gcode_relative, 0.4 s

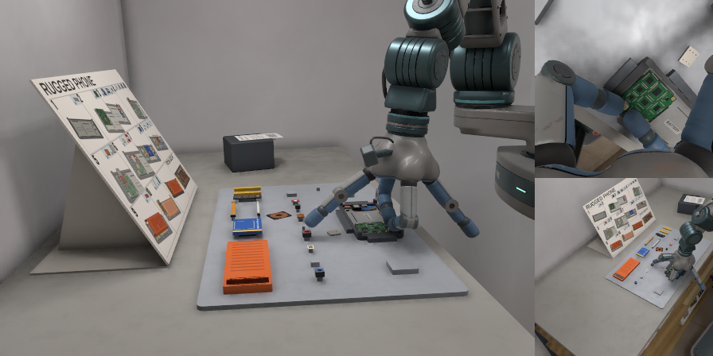R 404 188 4, 13 2 -99, 12 -99 0, 7, tips 0 -13 127, 124 0 138, 0 13 128, -126 0 137. Camera 524 933 286, 9 -97 -24, -100 -8 -4

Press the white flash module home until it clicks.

G91 G1 X0.0 Y0.9 Z4.2 A0.5 B-0.2 C0.0 S7.3
